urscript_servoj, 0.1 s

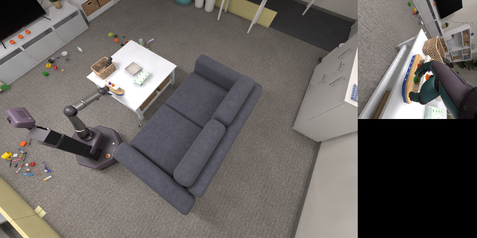R joints 21 16 9 97 36 43 -103, 576 -46 587, 31 -24 -92, 50 86 -6, 50, tips 15 14 124, 24 79 126, 6 80 125, -10 40 66, -21 39 60. Torso joints 174. Base. Camera -170 -1025 2080, 39 7 -92, 25 -97 3
servoj([0.3683, 0.2808, 0.1526, 1.6903, 0.6364, 0.7476, -1.8053])
rq_move(122)
set_thumb([0.015, 0.014, 0.124])
set_index([0.024, 0.079, 0.126])
set_middle([0.006, 0.080, 0.125])
set_ring([-0.010, 0.040, 0.066])
set_little([-0.021, 0.039, 0.060])
set_torso([0.174])
set_base([0.000, 0.000, 0.0000])

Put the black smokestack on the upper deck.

servoj([0.4682, 0.3094, 0.1230, 1.7715, 0.6894, 0.8575, -1.9656])
rq_move(121)
set_index([0.024, 0.080, 0.126])
set_base([0.000, 0.000, -0.0001])
